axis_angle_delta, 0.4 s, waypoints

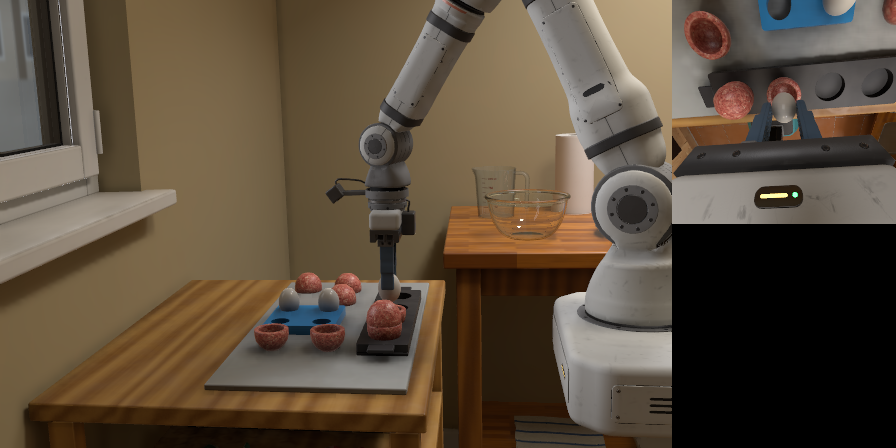R 430 -136 100, 1 0 -100, 2 -100 0, 31. Base. Camera 266 1190 440, 18 -97 -18, -98 -18 -4

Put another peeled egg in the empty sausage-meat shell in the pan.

position: 0.1 0.1 -2.1; rotation: -0.24 0.87 0.43 0.1; gripper: 3.0
